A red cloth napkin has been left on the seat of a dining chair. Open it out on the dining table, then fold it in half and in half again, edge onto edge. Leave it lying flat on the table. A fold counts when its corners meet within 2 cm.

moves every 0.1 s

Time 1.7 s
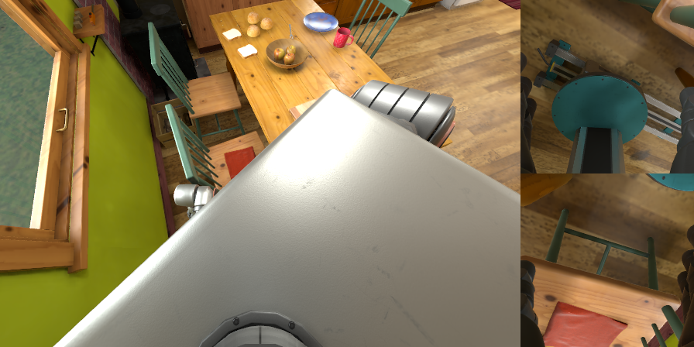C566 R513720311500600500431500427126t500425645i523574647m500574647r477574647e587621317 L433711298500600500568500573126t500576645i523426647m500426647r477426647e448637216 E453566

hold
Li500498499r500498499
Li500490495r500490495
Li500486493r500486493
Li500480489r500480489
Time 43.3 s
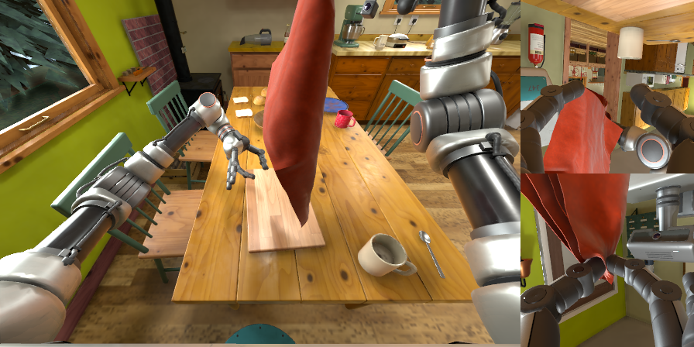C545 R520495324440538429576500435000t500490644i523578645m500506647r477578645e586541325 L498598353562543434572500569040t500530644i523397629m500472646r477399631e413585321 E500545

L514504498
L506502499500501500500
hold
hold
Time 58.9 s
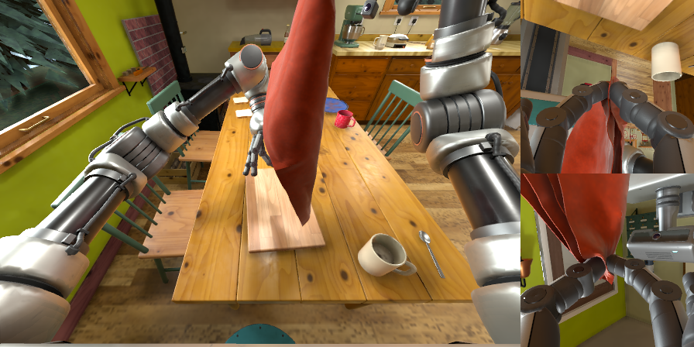C545 R520495324440538429576500435000t500490644i523578645m500506647r477578645e587541325 L510580343528575440590501543000t500510646i523413641m500496648r477423645e428563329 E500545

R512506503500504500500 L487474511505486504500e481480500
R517507504500504499500 L484467514506481506500e475473499
R521509505500505499500 L482463515506478506500e474470497
R523510506501506499500 L481461515507478506500e478472496
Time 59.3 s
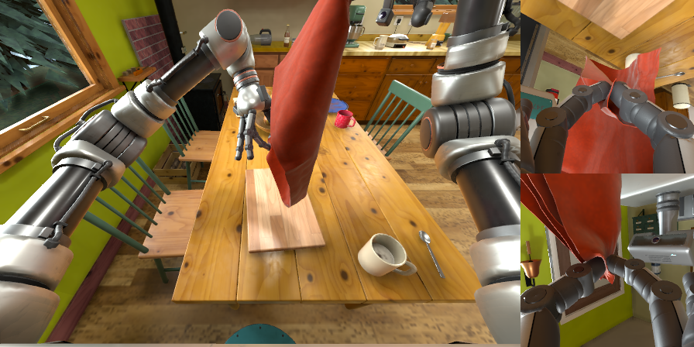C545 R527498326436538434572500430000t500490644i523578645m500506647r477578645e594544323 L503566349536582455575503566000t500510645i523413641m500496648r477423645e418552328 E500545

R524511507501507499500 L483460515507478507500e483468495
R525512507501507499500 L485459514507478507500e483456492
R524515508501507499500 L487459512509480507500e485454489
R522517509501507499500 L489460509512484507500e492461490
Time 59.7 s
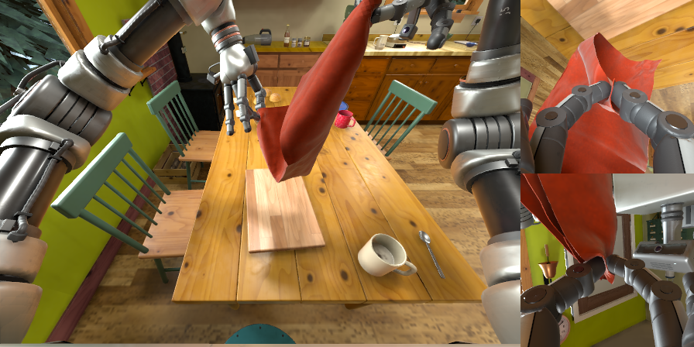C545 R536503328430539441565500424000t500490644i523578645m500506647r477578645e604549319 L497551355539589475553501585000t500510645i523413641m500496648r477423645e411535325 E500545

R518519511500507499500 L492464506516491507500e498467491
R515520512501507499500 L495468505521498508500
R511522513501507499500 L496469504523501509500e500469489
R508523514501507498500 L497468502523501509500e498463485
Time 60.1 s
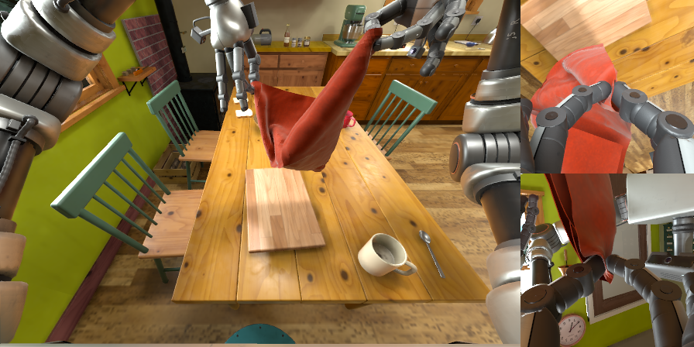C545 R544512334424541450555500416000t500490644i523578645m500506647r477578645e611556315 L493534359528596508545479587000t500510645i523413641m500496648r477423645e410521321 E500545

R505524514501507498500 L498468502523501509500e499465484
R502524514501506498500 L498468502523501509500e501472486
R500524515501506498500 L499468502523501509500
R498524515501506498500 L499468501523501509500
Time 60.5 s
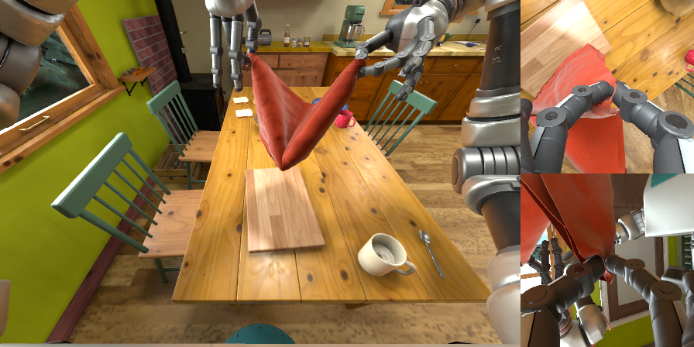C545 R546522340421543457547500412000t500490644i523578645m500506647r477578645e614562313 L492521360517591537550460577000t500510645i523413641m500496648r477423645e411508315 E500545

R498524514501506498500 L499467500523501509500
R498524514501506499500 L499467501523501509500
R499521513501505499500e505510495 L500468501523501509500
R499519511500504499500 L500470502522501508500
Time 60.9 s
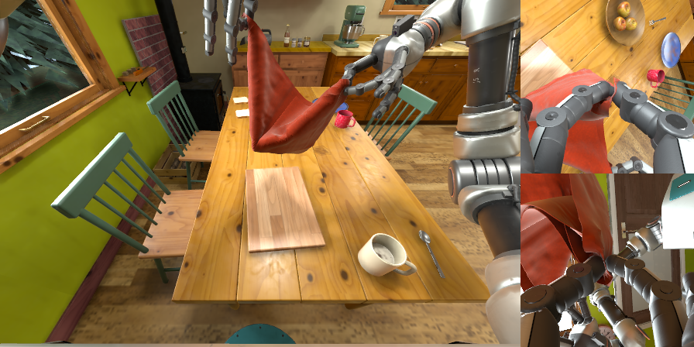C545 R545533347418546465539500408000t500490644i523578645m500506647r477578645e615567312 L492504362506572569558442556000t500510645i523413641m500496648r477423645e412500310 E500545

R499515509500504499500 L499474501519501507500
R499511507501503499500 L499479501515500506500
R499507504501502499500 L499487501510500504500
R499505503 L500494501506500502500
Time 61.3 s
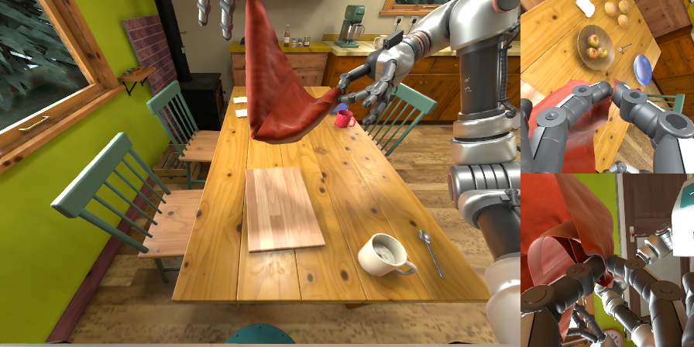C545 R544538350417547469535500406000t500490644i523578645m500506647r477578645e616570311 L491495362501555584564436542000t500510645i523413641m500496648r477423645e412496307 E500545

R500503502500501500500
hold
L500500500
hold
